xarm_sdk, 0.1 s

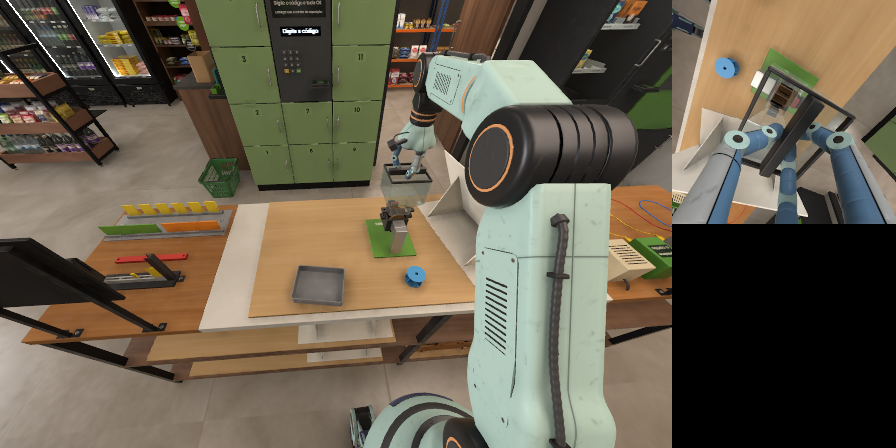R 592 -43 1169, 0 0 -100, 100 1 0, 15, tips 0 -9 147, 12 14 147, -12 15 148. Base. Head -4 48. Camera 49 205 1559, 67 -4 -74, -7 -100 0
arm.set_servo_cartesian([592.1, -42.5, 1169.1, 179.8, 0.1, 90.4])
arm.set_gripper_position(91)
arm.move_thumb(0.0, -9.2, 146.9)
arm.move_index(12.1, 14.5, 147.3)
arm.move_middle(-12.0, 14.5, 147.6)
base.move(0.0, 0.0, 0.0)
head.move(-3.8, 47.7)

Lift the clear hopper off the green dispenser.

arm.set_servo_cartesian([592.1, -42.5, 1193.1, 179.8, 0.1, 90.4])
arm.set_gripper_position(0)
arm.move_thumb(0.0, 17.8, 129.0)
arm.move_index(3.8, -1.6, 140.8)
arm.move_middle(-2.7, -1.7, 141.0)
base.move(-0.1, 0.1, 0.0)
